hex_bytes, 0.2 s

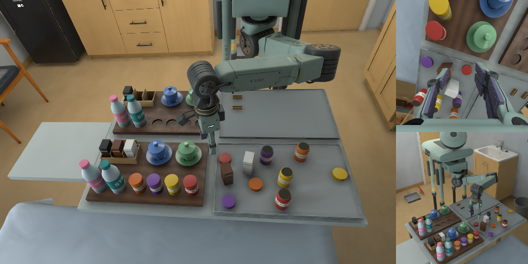R -27 644 512, 0 100 1, -21 -1 98, 56. Base. Camera 804, -8 76 65, 100 10 0

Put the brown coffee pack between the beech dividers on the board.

6F262F85E80D7EF7B7878800800800
